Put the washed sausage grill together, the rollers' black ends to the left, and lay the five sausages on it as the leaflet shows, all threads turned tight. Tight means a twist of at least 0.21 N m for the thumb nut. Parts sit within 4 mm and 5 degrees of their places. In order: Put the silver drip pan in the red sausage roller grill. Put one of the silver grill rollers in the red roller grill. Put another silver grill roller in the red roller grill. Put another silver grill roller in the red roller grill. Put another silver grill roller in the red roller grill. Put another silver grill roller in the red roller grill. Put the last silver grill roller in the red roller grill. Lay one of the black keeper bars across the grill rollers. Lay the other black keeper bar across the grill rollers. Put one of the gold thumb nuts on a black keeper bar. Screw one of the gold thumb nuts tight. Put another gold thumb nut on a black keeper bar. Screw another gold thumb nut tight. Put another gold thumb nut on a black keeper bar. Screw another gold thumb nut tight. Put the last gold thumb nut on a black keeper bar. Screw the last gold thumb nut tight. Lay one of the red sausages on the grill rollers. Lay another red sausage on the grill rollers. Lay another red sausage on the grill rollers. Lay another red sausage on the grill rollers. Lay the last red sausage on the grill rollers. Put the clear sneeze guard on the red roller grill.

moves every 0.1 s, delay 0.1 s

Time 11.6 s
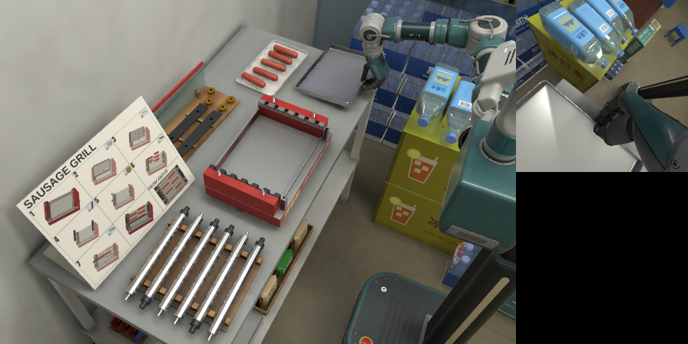C552 R590785572462590521582543463001t517539624i522555625m504555624r488550621l472553609e658715537

R500481498502500503500
R501488499
Rr500499500
hold
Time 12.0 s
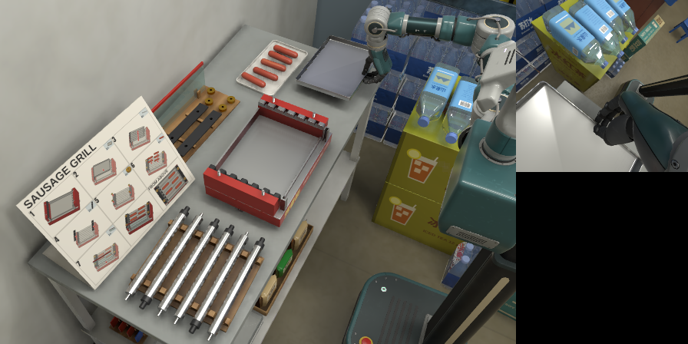C552 R590779572459588522581546464001t517539624i522555625m504555624r488550621l472553609e662713536

hold
R497494494
R494488487500500502500
R487479476499499503500
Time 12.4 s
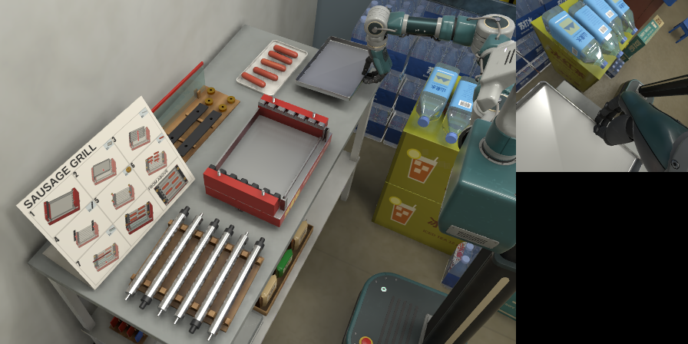C552 R590778571459589522581546464001t517539624i522555625m504555624r488551622l472553609e662713536

R482473468499499503500
R477471461499499503500
R475472457t500527487r500501500
R475472456499500502500
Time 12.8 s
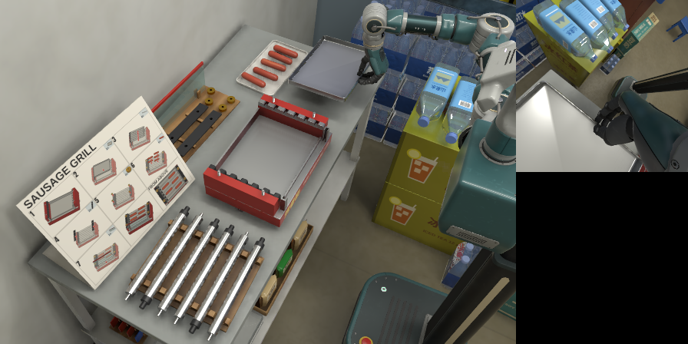C552 R581767556456588520580548463001t517539624i522555625m504555624r488551622l472553609e659712537

R475472456498500503500
R475475456498500503500
R475478456498499504500e478496504
R474484455498499503500e475496504
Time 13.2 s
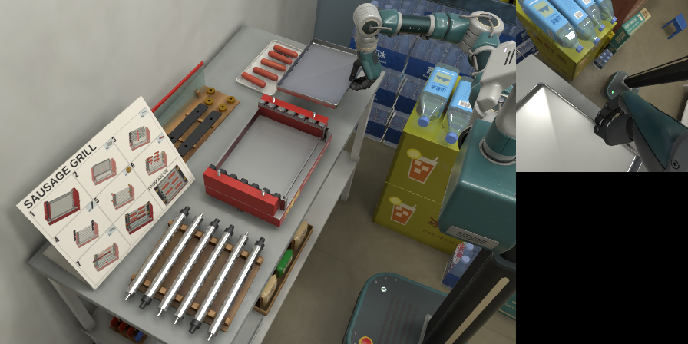C552 R571757539454587517579549462001t516539624i522555625m504556625r487552622l472553609e651712539

R473488453498500503500e473497504
R473492452498500503500e470499503
R473493452499499503500e468499501
R473493452499499503500e466499501
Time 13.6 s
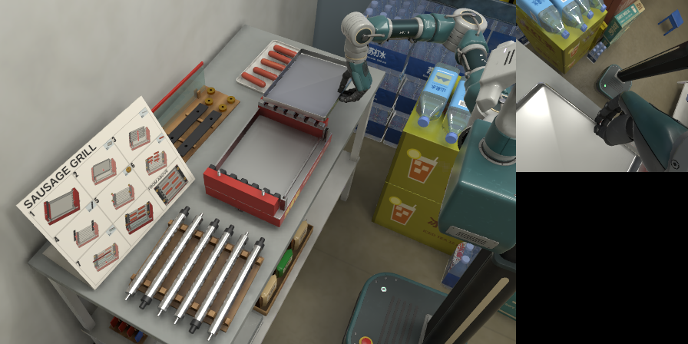C552 R561754522452587515578550461001t516539624i522555625m504556625r487552622l472553609e642711540

R473493452498499504500e464499498
R473494452498500504500e463499497
R473494453498500503500e461500495
R473494452498499503500e459499492
